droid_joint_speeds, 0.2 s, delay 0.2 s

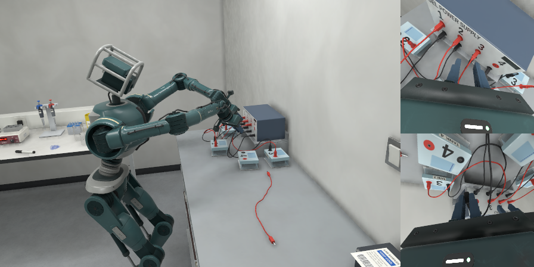R joints 101 -3 -98 61 88 -49 19, 607 160 185, 47 47 -75, -74 67 -5, 11. L joints 119 42 -122 94 65 -78 -84, 601 328 197, 52 46 -71, 67 -75 1, 30. Torso joints 368. Base. Camera 625 -1452 765, -13 93 -34, 99 12 -6

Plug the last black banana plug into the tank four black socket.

[-0.15, -0.03, -0.16, -0.03, -0.16, 0.20, 0.15, 1.00, 0.01, 0.00, 0.00, 0.00, 0.01, -0.01, -0.01, 0.73, -0.004, 0.000, 0.000, 0.00]
